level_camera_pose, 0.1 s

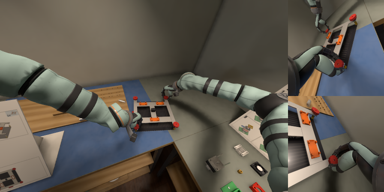R 170 435 482, 1 100 -1, -60 1 80, 24, tips 12 21 104, 20 58 105, 5 57 105. L -22 434 257, 0 100 0, -54 -1 -84, 24, tips 14 -21 104, 20 -58 105, 5 -58 105. Base. Head -12 30. Camera 482, 3 67 75, 100 -4 0
R542609370501600499440501580024t500500500i500500500m500500500 L495609314500600500446499416024t500500500i500500500m500500500 B500500500 E500500

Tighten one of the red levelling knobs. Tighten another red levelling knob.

R542609370500600500480500598010t502515496i499492498m500493498 L494608314500600500415500447009t500486496i499508498m500508498
